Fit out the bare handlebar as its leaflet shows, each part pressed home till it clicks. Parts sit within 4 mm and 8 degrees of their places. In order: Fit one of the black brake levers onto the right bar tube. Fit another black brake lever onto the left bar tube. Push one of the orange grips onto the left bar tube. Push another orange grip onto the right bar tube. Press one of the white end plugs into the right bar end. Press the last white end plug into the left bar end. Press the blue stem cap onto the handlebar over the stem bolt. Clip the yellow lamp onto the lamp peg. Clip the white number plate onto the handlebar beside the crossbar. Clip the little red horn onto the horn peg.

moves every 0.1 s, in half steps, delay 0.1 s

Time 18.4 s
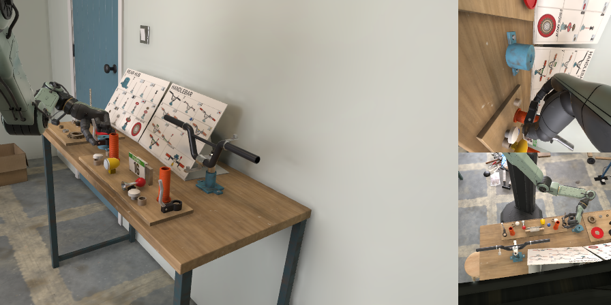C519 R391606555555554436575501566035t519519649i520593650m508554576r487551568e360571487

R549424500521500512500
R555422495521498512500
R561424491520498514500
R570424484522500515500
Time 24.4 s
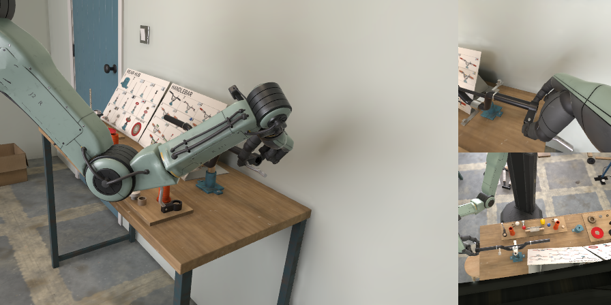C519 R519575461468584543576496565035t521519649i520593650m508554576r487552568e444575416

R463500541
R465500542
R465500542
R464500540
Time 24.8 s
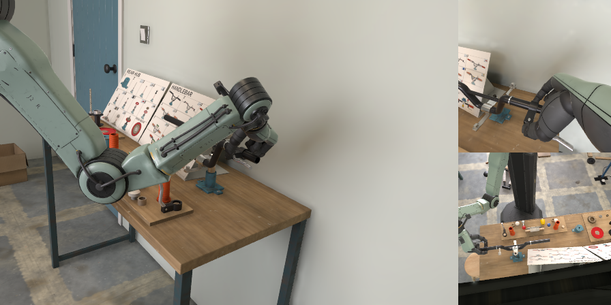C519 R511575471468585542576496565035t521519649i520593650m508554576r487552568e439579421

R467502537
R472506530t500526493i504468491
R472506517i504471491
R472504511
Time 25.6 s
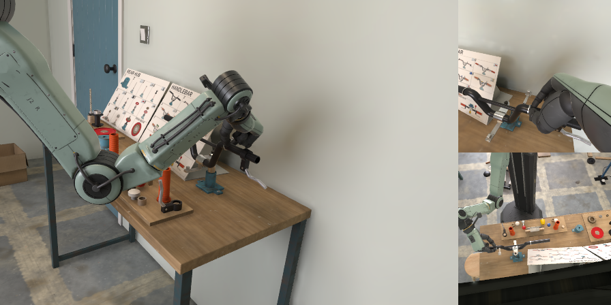C519 R504573482470585544577495564000t522553642i522577648m508554576r487552568e434582426

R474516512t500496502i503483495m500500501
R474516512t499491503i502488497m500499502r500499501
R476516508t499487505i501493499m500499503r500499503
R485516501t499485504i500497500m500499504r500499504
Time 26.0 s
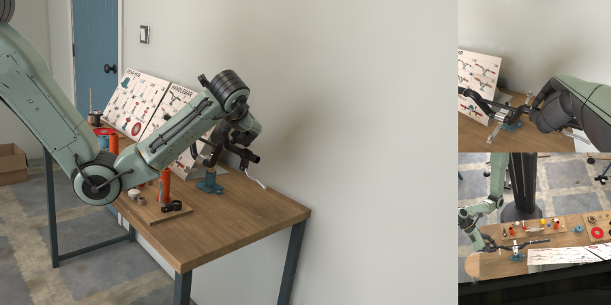C519 R503573482470585544577494563000t521549643i521578648m508554577r487551568e433583426

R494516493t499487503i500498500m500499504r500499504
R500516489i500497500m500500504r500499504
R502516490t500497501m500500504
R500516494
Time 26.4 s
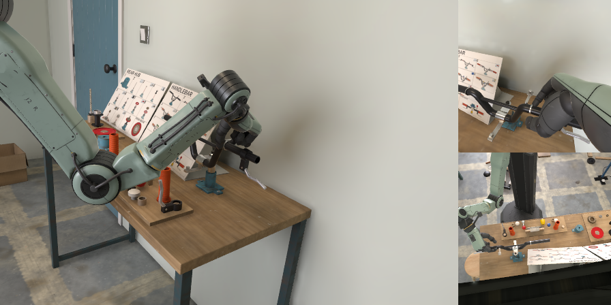C519 R503573481469585544576494565015t520533647i521582649m508552582r487550573e433583425

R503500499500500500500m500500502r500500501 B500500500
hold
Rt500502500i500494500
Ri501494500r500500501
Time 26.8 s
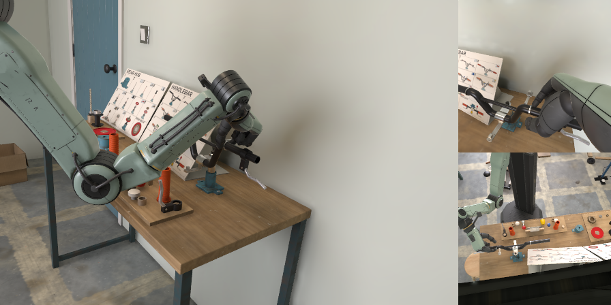C519 R503573481470584544576493565015t520533648i520581649m508552584r487549575e434583425

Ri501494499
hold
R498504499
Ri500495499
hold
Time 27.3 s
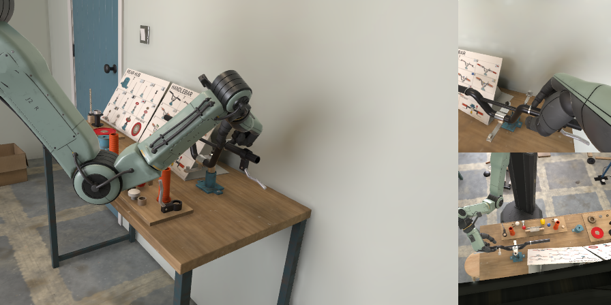C519 R503573481470585544576494565012t520535648i521580650m508552585r487549576e434582425

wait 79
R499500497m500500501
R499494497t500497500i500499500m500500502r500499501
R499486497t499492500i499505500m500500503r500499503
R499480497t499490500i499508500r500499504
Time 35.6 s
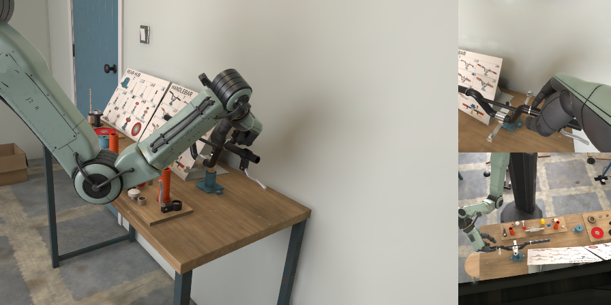C519 R503572481469584544576494565014t520533648i520580650m508552586r487549576e434582425

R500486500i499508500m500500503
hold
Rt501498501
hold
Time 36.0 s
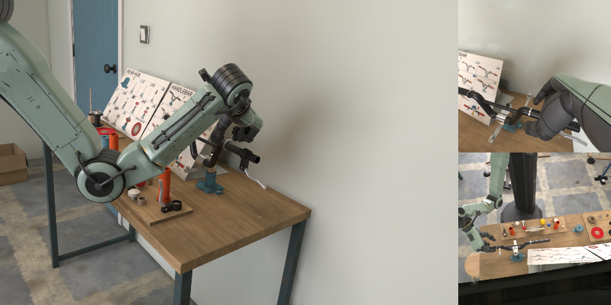C519 R503570481469585544576494565027t519524648i520588650m508552589r487548580e435581426

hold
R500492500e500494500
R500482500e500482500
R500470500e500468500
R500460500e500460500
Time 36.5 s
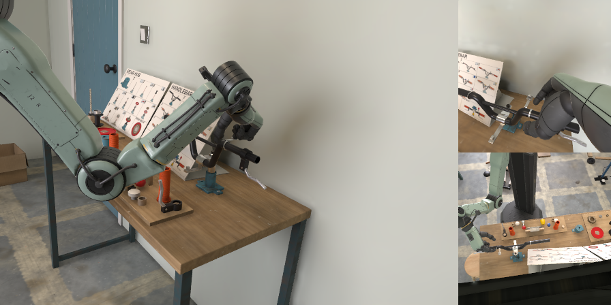C519 R503568481469584544576494565028t520523649i520589650m508552589r487548580e436579426

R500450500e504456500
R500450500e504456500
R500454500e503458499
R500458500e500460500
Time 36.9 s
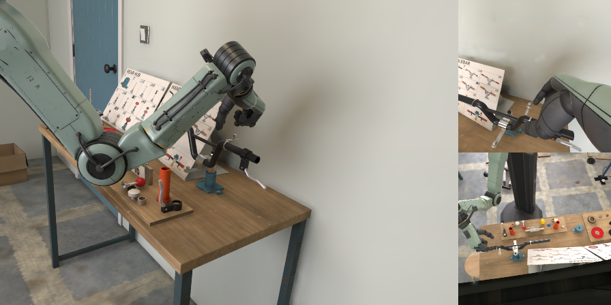C519 R503557481469584544576494565028t520523649i520589650m508552589r487548580e436570426

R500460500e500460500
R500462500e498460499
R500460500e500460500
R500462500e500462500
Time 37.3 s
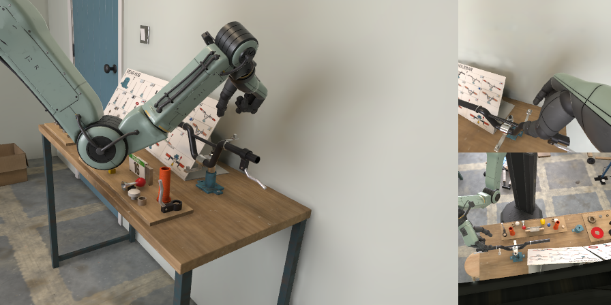C519 R503548481469585544576494565028t520523649i520589650m508552589r487548580e436561426

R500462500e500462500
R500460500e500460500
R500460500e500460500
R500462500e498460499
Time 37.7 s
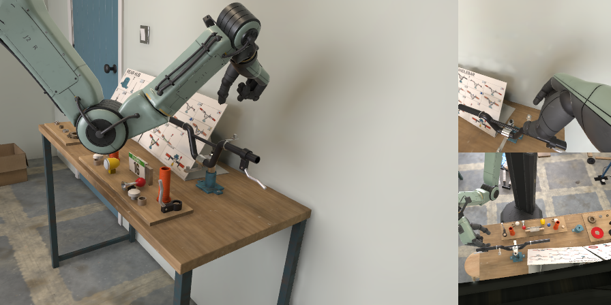C519 R503539481469585544576494565028t520523649i520589650m508552589r487548580e437552426

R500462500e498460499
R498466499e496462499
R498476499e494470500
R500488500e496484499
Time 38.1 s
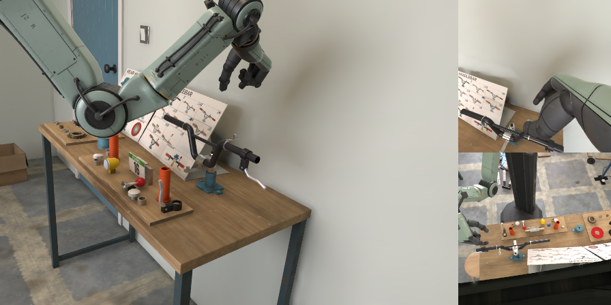C519 R503531481469585544576494565028t520523649i520589650m508552589r487548580e436543426

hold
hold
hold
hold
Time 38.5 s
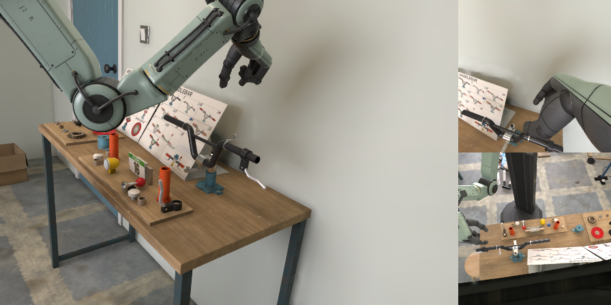C519 R503530481469585544576494565028t520523649i520589650m508552589r487548580e435541426

R497526486501506481500
R494552470499510463500
R492560465499512457500
R493560467502512456500
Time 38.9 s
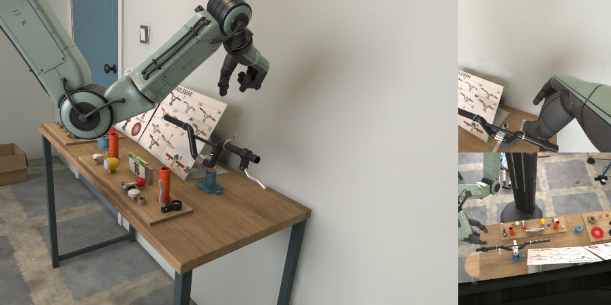C519 R503536478483588544577484562028t520523649i520589650m508552589r487548580e427547424

R494564470502512456500
R496564471500512455500
R496566471500512455500
R498564471502512456500
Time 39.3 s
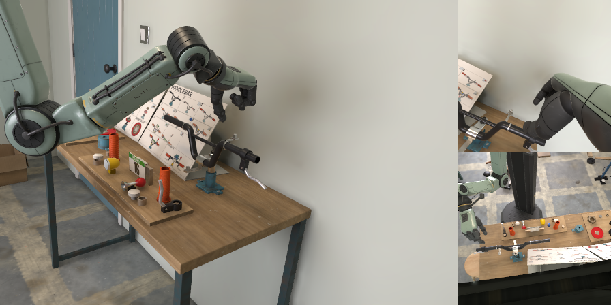C519 R504549471517588545572458555028t520523649i520589650m508552589r487548580e402556420

R501564475501512458500
R503564480500512460500
R510554491500508472500
R516542504501504487500
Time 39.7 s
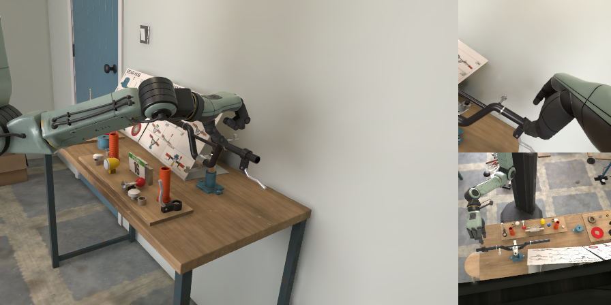C519 R505563466548577542559436549028t520523649i520589650m508552589r487548580e380559419

R515528510
R510514508501502498500
hold
hold
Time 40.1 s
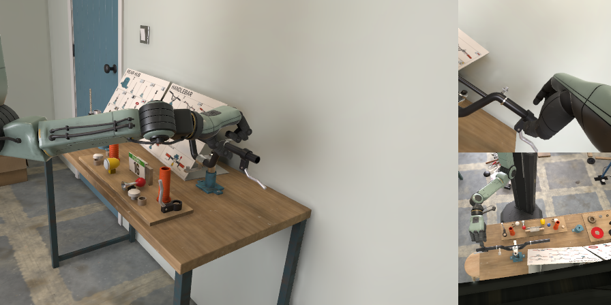C519 R508569467553574541556432548028t520523649i520589650m508552589r487548580e379559419

hold
hold
R518510498507500505500
R532520499512500509500
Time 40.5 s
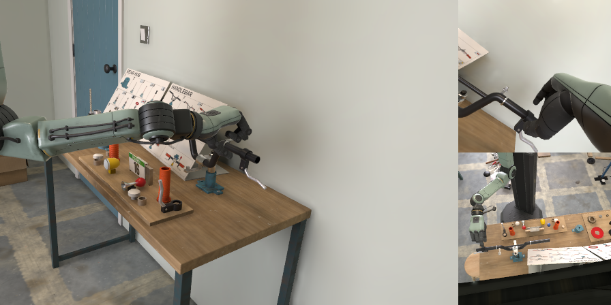C519 R508569467554574541556432548028t520523649i520589650m508552589r487548580e379559419

R532524506511500506500
R524524511
R515518510
R508512507
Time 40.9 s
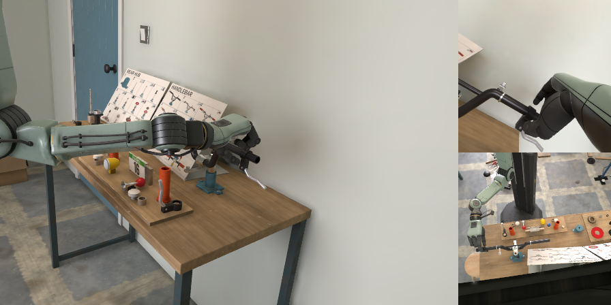C519 R514574468550573546559432543028t520523649i520589650m508552589r487548580e385559419

R504508506
hold
hold
hold
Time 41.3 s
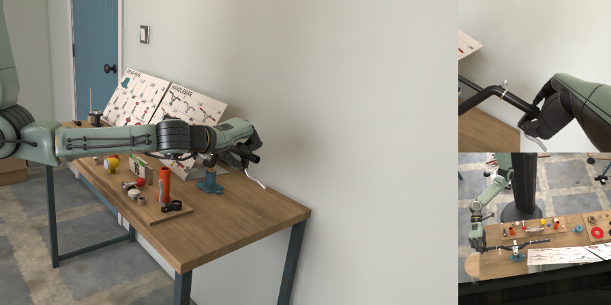C519 R516576469551573546559432543028t520523649i520589650m508552589r487548580e386559419

R500500500
hold
Rt500503500i500499500
Rt500506500i500496500
hold
Rt499505500i500496500
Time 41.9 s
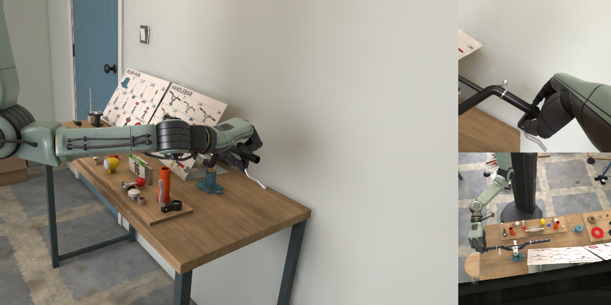C519 R516576469551573546559432543023t520527649i520587650m508552589r487548580e386559419

Rt499505500i500496500
Rt500505500i501496500
Rt500505500i500496500
Rt500502500i500496500
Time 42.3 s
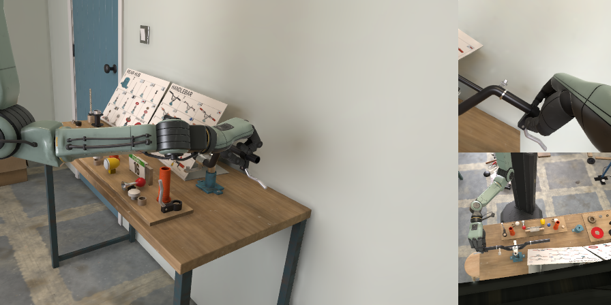C519 R516576469551573546559432543016t519533649i520582650m508552589r487548580e386559419

Rt500500499i500496500
Rt501507498i501494499r500500499
Rt502520494i503483495m500500497r500500497
Rt503532489i504473490m500500496r500500496
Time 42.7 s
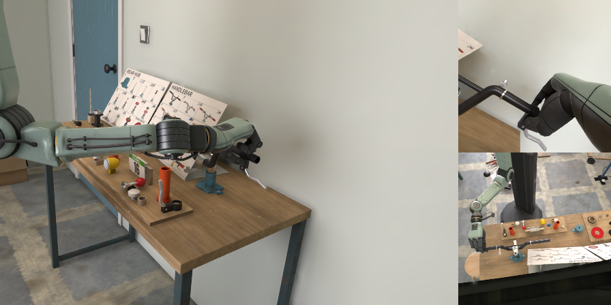C519 R516576469551573546559432543013t519534649i520580650m508552589r487548579e386559419

Rt503533488i505471489m500500496r500500496
Ri505471489m500500496r500500496
Rm500500496r500500497
Rm500500496r500500497
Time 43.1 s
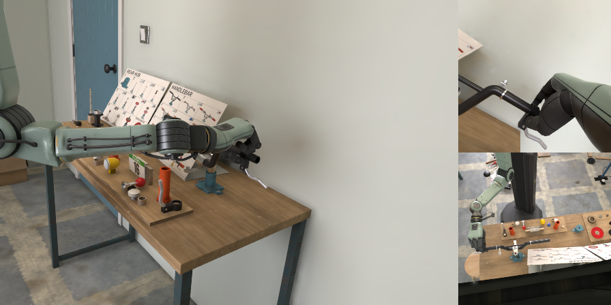C519 R516576469551573546559432543011t519535648i520579650m508552584r487548574e386559419

Rt504532488m500500496r500501497
R500498500497500501500
R501496503485498505500m500500496r500501497
R502496507473496509500
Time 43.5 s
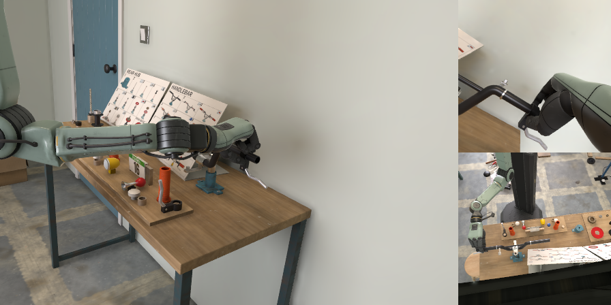C519 R516576469550574545559433545011t519536648i520579650m508552579r487549571e387559419

R499496508474498512500
R498496510482500514500m500502499r500502499
R498496512485500516500
R497496514485500518500
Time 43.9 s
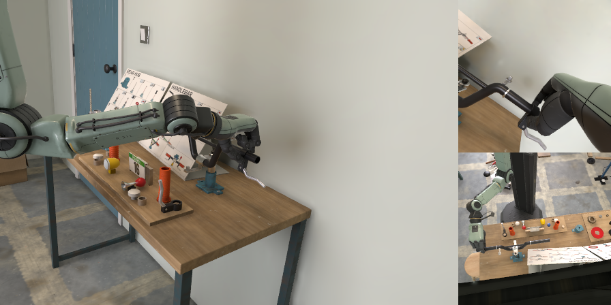C519 R515576470542585531564448556012t519535648i520579649m508554576r487551568e391558420

R499498515481500523500
R499498515479498526500
R501498515477498526500
R501498515477500526500
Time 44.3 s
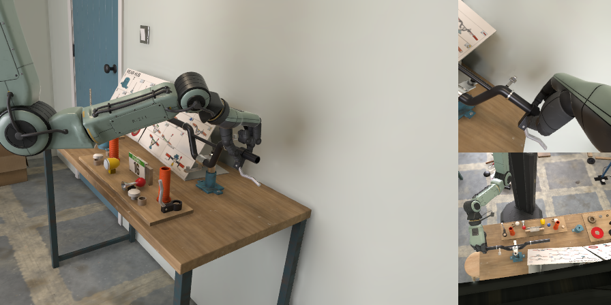C519 R514576472526595519572468562012t519535648i520579649m508554576r487551568e399557423

R501500515477500528500
R501500515477500528500
R501500515477498526500
R500502517479498526500
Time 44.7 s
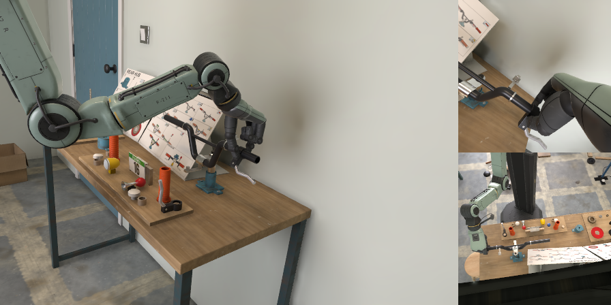C519 R513576474507600502576494565012t519535648i520578649m508554576r487551568e411553428

R500504517479500528500
R502504518477500528500t506532488r499500499
R502504518477498526500
R499506519477498526500
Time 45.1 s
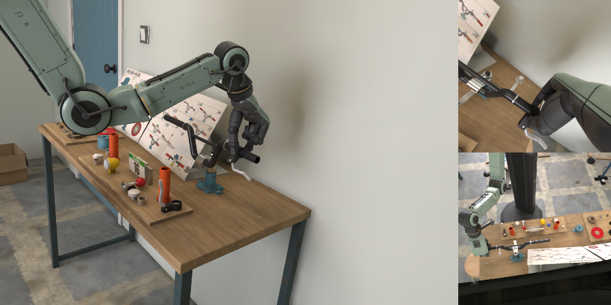C519 R512576475489599487575517564012t519535648i521578649m508554576r487551568e424547434

R499506519477498526500
R500506517479498526500
R500508517479500526500
R498508516477500526500
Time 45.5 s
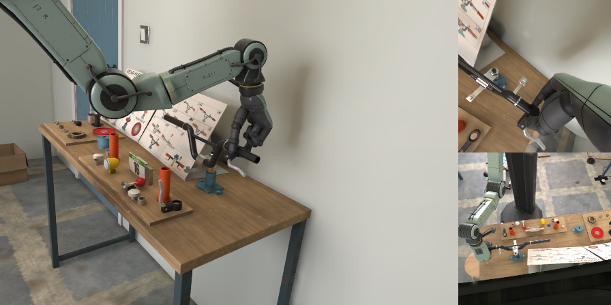C519 R511576477468590469568544559013t520534649i521577649m508554576r486551567e435538442

R498508516477498526500t504534488i505474491
R498508516479498526500
R498510516480498524500
R499510515484498520500
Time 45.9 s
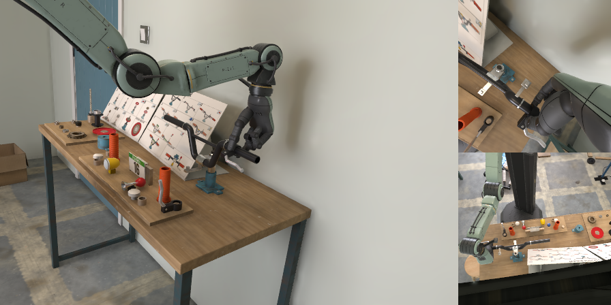C519 R510577479452575455557566549013t520533649i523576649m508554576r486551567e445527450

R498506510491500512500
hold
hold
hold
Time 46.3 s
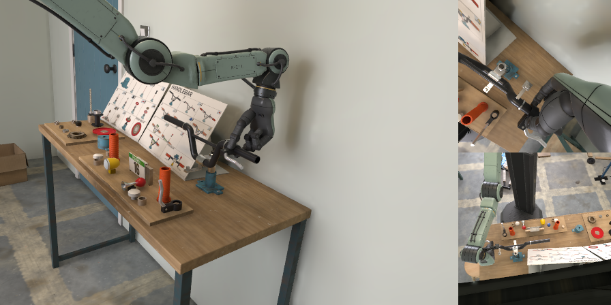C519 R510577480447569450552573545013t519533649i523576649m508554576r486551567e451520454

R498506506499498504500
R498506506492498510500
R496506505489500513500t506535487
R495506502491500514500t507536486i502475490
